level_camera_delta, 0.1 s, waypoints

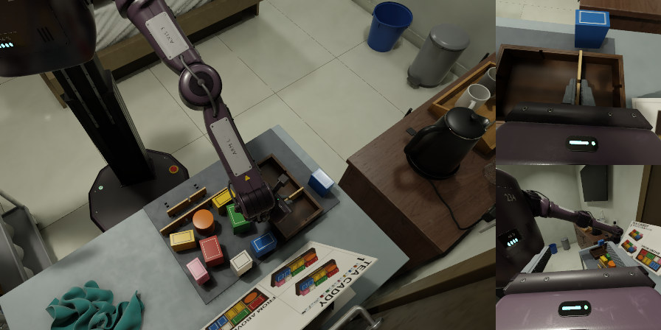R -509 538 394, 93 7 37, 36 11 -92, 110. L 140 965 419, 52 75 40, 61 0 -80, 10. Base. Camera 1015, 2 87 49, 100 -2 0

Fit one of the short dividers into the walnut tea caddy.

R500500500500500500500 L500501499500500500511 B500500500
